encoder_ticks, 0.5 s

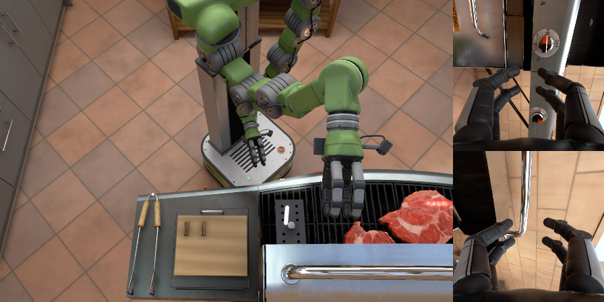R joints 5 71 54 29 -4 -106 50, 686 -412 1591, 66 -68 -31, 22 -22 95, 49, tips 19 -33 146, 18 33 147, -18 32 146, -18 -33 146. L joints -97 0 16 27 46 89 115, 265 -183 765, 86 -51 0, 1 0 100, 28, tips 19 22 146, 18 -22 147, -18 -22 146, -18 21 147. Torso joints 752. Base. Camera 727 -692 2318, -35 26 -90, 67 74 -4
2109,2861,2662,2373,1997,838,2618,49,19,-33,146,18,33,147,-18,32,146,-18,-33,146,943,2043,2226,2352,2574,3058,3353,28,19,22,146,18,-22,147,-18,-22,146,-18,21,147,752,0,0,2048

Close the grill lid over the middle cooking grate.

2110,2860,2663,2374,1998,838,2618,49,19,-33,147,18,33,146,-18,33,146,-18,-33,146,942,2043,2226,2352,2574,3058,3353,28,19,23,146,18,-22,147,-18,-21,146,-18,21,146,752,-10,-4,2079
